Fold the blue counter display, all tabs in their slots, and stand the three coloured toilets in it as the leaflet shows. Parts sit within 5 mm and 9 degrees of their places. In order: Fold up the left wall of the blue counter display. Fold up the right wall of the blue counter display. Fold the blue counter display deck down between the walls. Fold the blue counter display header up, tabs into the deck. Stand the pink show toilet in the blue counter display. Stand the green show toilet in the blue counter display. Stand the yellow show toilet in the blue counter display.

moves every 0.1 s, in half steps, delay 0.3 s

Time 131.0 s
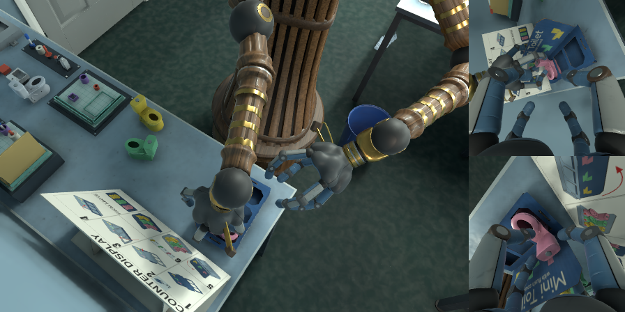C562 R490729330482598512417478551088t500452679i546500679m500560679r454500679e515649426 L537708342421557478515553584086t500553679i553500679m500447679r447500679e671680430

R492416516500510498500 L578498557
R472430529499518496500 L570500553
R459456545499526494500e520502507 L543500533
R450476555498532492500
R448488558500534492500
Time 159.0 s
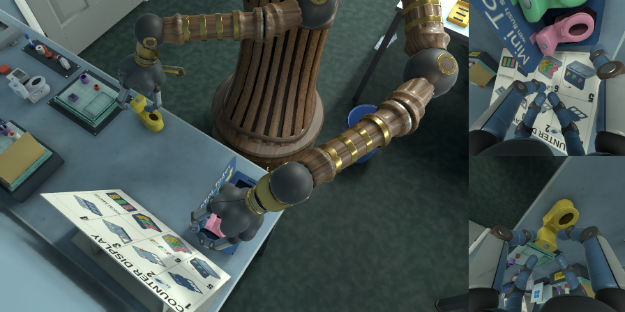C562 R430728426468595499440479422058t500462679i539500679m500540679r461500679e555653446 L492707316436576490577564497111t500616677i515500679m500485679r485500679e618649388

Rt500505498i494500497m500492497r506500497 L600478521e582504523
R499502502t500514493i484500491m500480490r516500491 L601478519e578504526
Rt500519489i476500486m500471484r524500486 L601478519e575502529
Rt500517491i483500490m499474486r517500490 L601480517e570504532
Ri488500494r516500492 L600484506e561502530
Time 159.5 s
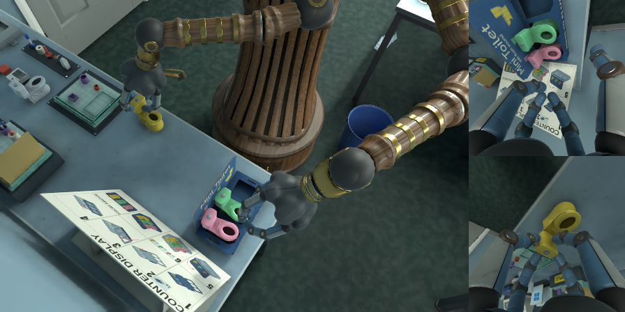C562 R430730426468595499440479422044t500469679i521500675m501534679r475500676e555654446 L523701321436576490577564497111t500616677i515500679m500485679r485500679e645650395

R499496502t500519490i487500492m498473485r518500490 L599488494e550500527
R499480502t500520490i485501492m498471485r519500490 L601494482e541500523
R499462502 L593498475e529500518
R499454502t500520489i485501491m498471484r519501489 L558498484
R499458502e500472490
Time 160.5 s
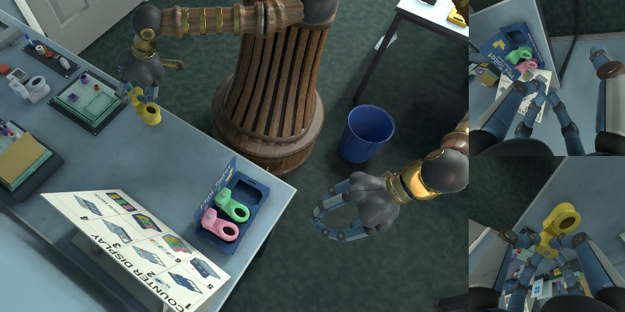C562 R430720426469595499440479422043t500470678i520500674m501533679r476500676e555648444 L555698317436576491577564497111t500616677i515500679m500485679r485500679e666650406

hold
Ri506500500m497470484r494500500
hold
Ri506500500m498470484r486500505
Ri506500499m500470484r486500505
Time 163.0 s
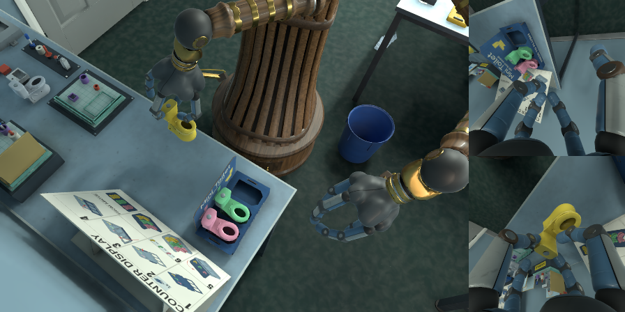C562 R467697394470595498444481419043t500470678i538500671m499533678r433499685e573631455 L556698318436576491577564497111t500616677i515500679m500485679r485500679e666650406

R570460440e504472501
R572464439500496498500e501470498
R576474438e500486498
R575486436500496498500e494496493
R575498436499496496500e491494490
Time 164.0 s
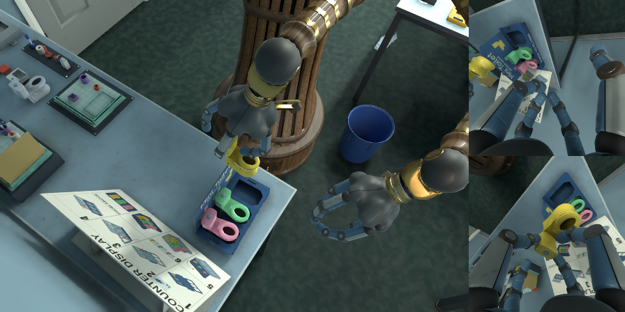C562 R506691360472596498448483416043t500470678i538500671m499533678r433499685e575624455 L556698317436576491577564497111t500616677i515500679m500485679r485500679e666650406

R502592500e487546497
R495580505e487542497
R492566508e486536495
R490552509500498498500
R493528506
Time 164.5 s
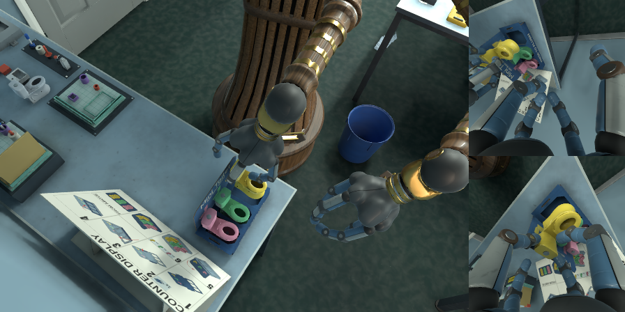C562 R509714358472596497449482416043t500470678i538500671m499533678r433499685e572637455 L556698318436576491577564497111t500616677i515500679m500485679r485500679e666650406

hold
hold
R499498502
hold
R497500503
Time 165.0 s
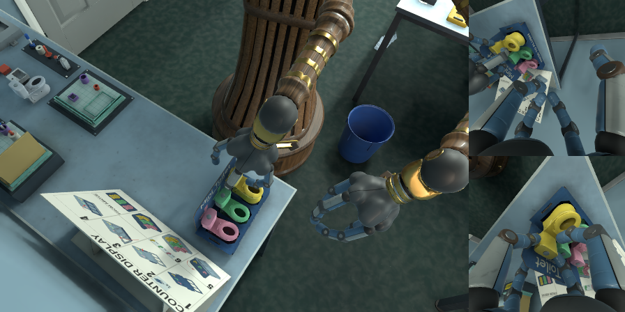C562 R508721358472596497450483415043t500470678i538500671m499533678r433499685e571641455 L556698318436576491577564497111t500616677i515500679m500485679r485500679e666650406

R495502505
R495508505500502500500
R499516504
R501520506498504500500
R504520507498510500500
R504518509500512500500
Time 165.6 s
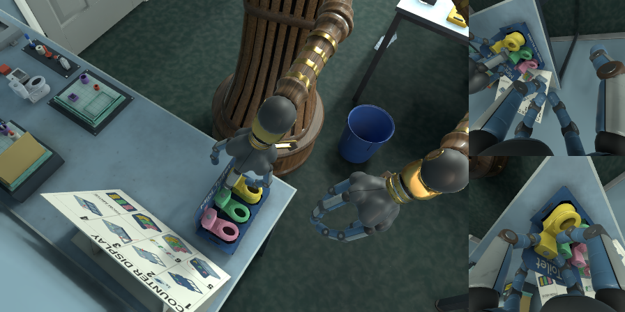C562 R507723359472596497449483416043t500470678i538500671m499533678r433499685e571642455 L556698318436576491577564497111t500616677i515500679m500485679r485500679e666650406

R502518510500512500500
R501514506500508498500
R501506504
hold
hold
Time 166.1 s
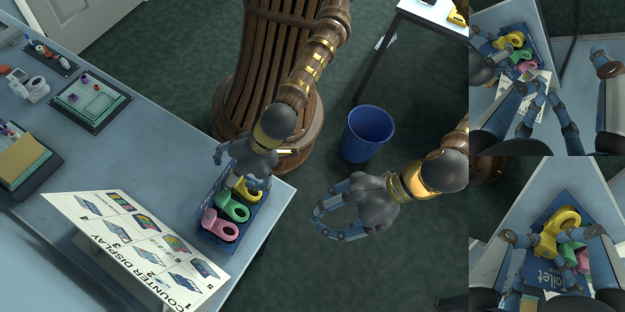C562 R508729360472596499441482421043t500470678i538500671m499533678r433499685e570645456 L556698318436576491577564497111t500616677i515500679m500485679r485500679e666650406

hold
Rt500490499i500500503m500499500r494501498
Rt500492497
Rt500492497
Rt500490499i502500503r495500498
Rt500495502i503500503m500501500r498500498
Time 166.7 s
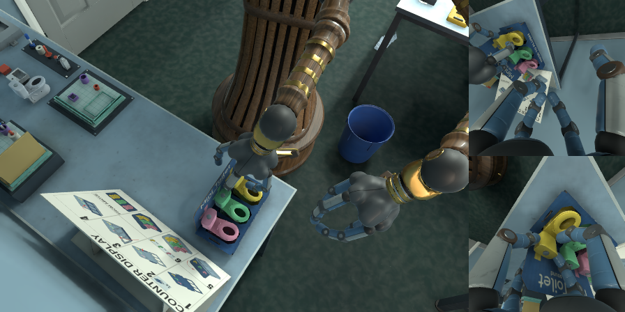C562 R509729360472596499441483421049t500463676i539500674m499532678r428500684e570645456 L556698318436576491577564497111t500616677i515500679m500485679r485500679e666650406

Rt500499503i504500503
Rt500503502i504500503r502500498
Rt500503501r503500498
Rt500501500r504500498
Rt500499500r504500498
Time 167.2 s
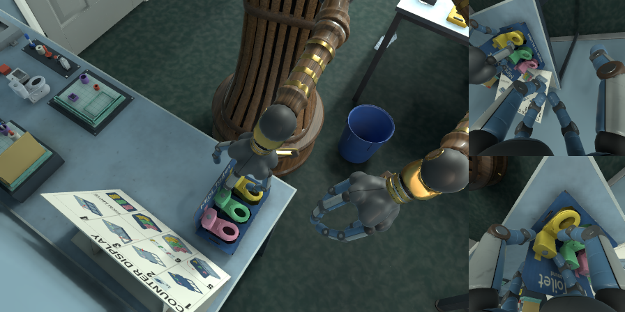C562 R509729360472596499441483421055t500458678i543500678m499533678r426500682e570645456 L556698318436576491577564497111t500616677i515500679m500485679r485500679e666650406

Rr504500499
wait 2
R496490499
R495480495e493486487
R492482492
R491490490
R492494492
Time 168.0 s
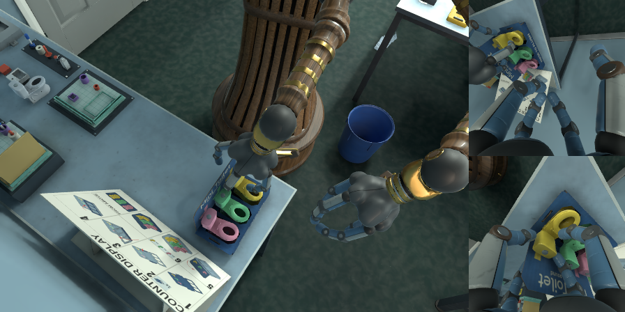C562 R508728360472596499441482421055t500458678i545500679m499533678r433500679e570644455 L556698318436576491577564497111t500616677i515500679m500485679r485500679e666650406

R494496493
R495496497
R498490500
R502458501
R506422499e504462491
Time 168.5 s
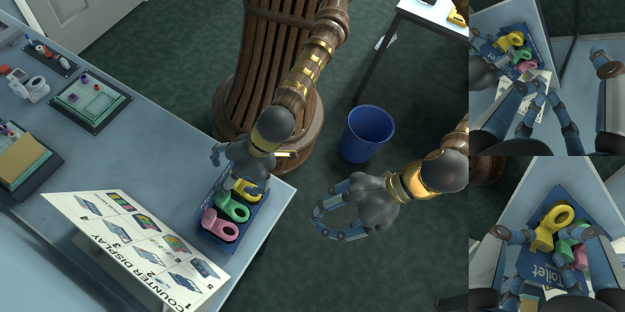C562 R507726357472596499441483421055t500458678i545500679m499533678r433500679e568643452 L556698318436576491577564497111t500616677i515500679m500485679r485500679e666650406

R500406500e506450492
R487408507e504452493
R456426523e497468488
R427444536e493476487
R410456543e488482484
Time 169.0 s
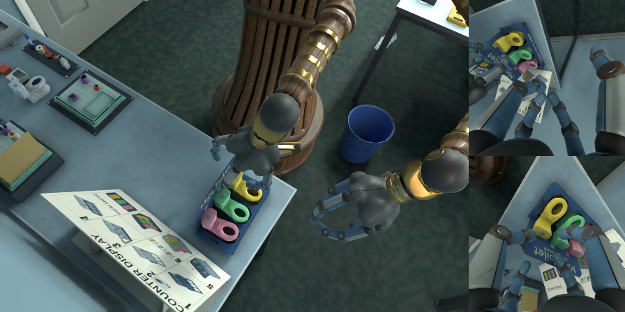C562 R507710356473596499441482421055t500458678i545500679m499533678r433500679e570633452 L556698318436576491577564497111t500616677i515500679m500485679r485500679e666650406

R406456546500502502500e486484483
R407456547e483486481
R414458544e480482478
R447474527e484490483
R482492511
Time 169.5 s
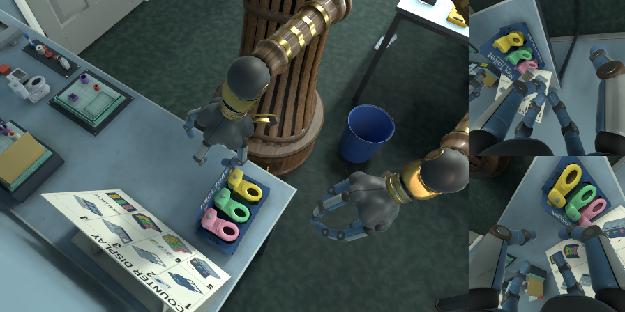C562 R486695366473596499441482421055t500458678i545500679m499533678r433500679e569626450 L555698318436576491577564497111t500616677i515500679m500485679r485500679e666650406

hold
hold
Lt500494500i506500500m500494500r494500500
Lt500479506
Lt500475507i506500500m500494500r494500500
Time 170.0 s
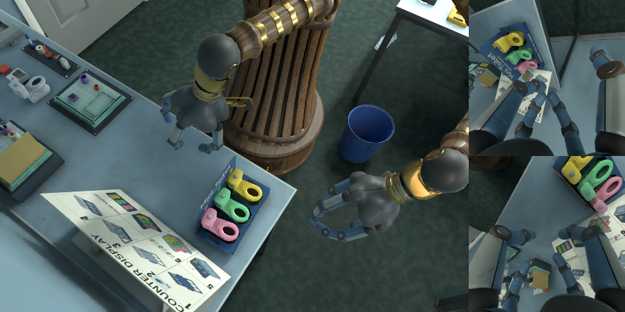C562 R477691371472596499441482421055t500458678i545500679m499533678r433500679e568625448 L556698318436576491577564497111t500616677i515500679m500485679r485500679e666650406

Lt500473506i506500500m500494500r494500500
Lt500481502i506500500m500494500r494500500
Lt500487500i506500500m500494500r494500500
Lt500489499i506500500m500494500r494500500
Lt500489498i506500499m500494499r494500499
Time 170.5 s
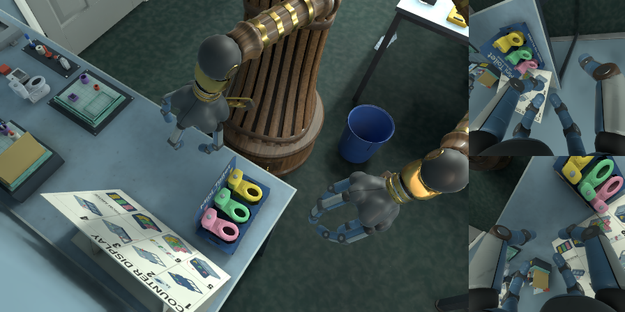C562 R477691371472596499441482421055t500458678i545500679m499533678r433500679e568625448 L556698318436576491577564497089t500587684i522500678m500478678r478500678e666650406

Lt500490497i506500499m500494499r494500499
Lt500490497i506500499m500494499r494500499
Lt500490497i507500500m500493500r493500500
Li508500500m500492500r492500500
Li509500501m500491501r491500501
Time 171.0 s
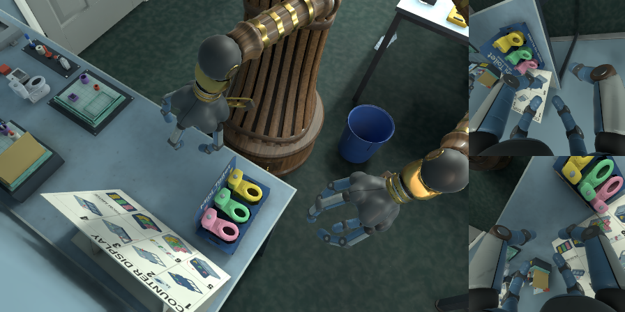C562 R477691371472596499441482421055t500458678i545500679m499533678r433500679e568625448 L556698318436576491577564497078t500567681i532500677m500469677r469500677e666650406

Lt500499499i510500501m500491501r491500501
Li510500501m500490501r490500501
Li510500501m500490501r490500501
Li510500501m500490501r490500501
Li510500500m500490500r490500500
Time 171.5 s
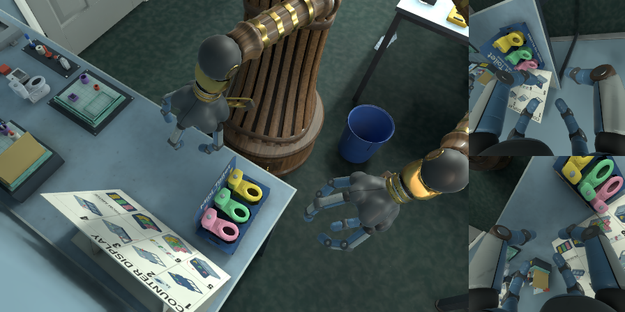C562 R477691371472596499441482421055t500458678i545500679m499533678r433500679e568625448 L556698318436576491577564497082t500560679i543500678m500458678r458500678e666650406

Li510500500m500490500r490500500
hold
hold
Lm500498500r498500500
hold
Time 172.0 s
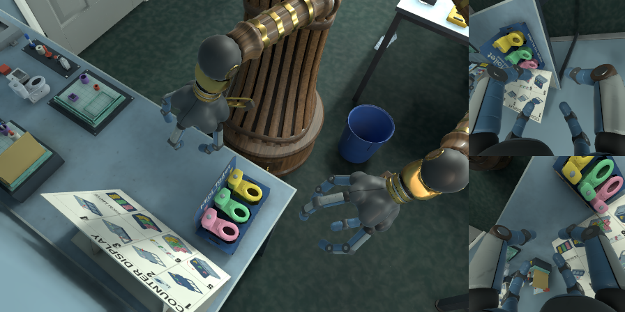C562 R477691371472596499441482421055t500458678i545500679m499533678r433500679e568625448 L556698318436576491577564497097t500560679i558500679m500443679r443500679e666650406

hold
hold
hold
hold
hold
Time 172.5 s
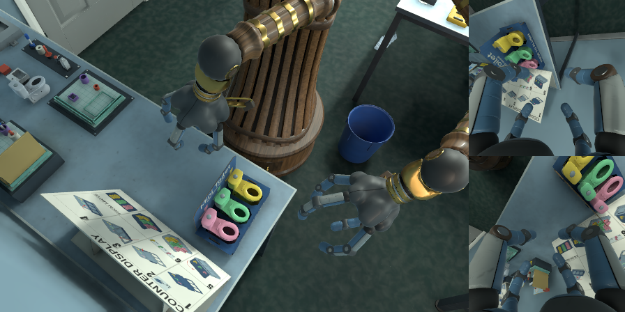C562 R477691371472596499441482421055t500458678i545500679m499533678r433500679e568625448 L556698318436576491577564497099t500560679i560500679m500441679r441500679e666650406

done
